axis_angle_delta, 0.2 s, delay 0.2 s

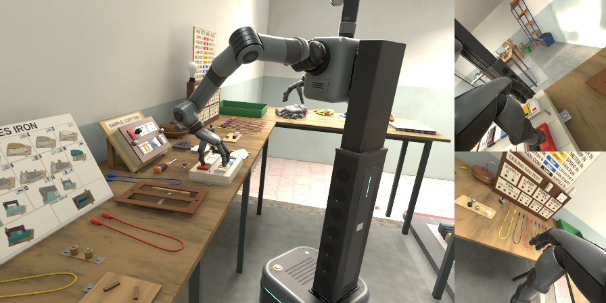R 539 -305 230, -2 1 -100, 94 34 -1, 96, tips 17 -13 122, 29 106 123, 6 107 125, -18 107 121. L 183 533 74, -11 -8 -99, 76 64 -13, 70, tips 17 -5 123, 28 -91 125, 6 -91 125, -13 -41 66. Base. Camera -713 1159 463, 76 -58 -30, -60 -80 6

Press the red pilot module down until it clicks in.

right position: 0.2 0.3 0.1; rotation: -0.94 0.34 0.02 0.2; thumb: 0.0 0.0 0.0; index: 0.0 0.0 0.0; middle: 0.0 0.0 0.0; ring: 0.0 0.0 0.0
left position: 0.0 -0.1 3.4; rotation: -0.81 0.53 0.23 2.4; gripper: 7.5; thumb: -0.1 0.5 0.0; index: 0.0 0.0 0.0; middle: 0.0 0.0 0.0; ring: 0.0 0.0 0.0
base: 0.0 0.0 0.0
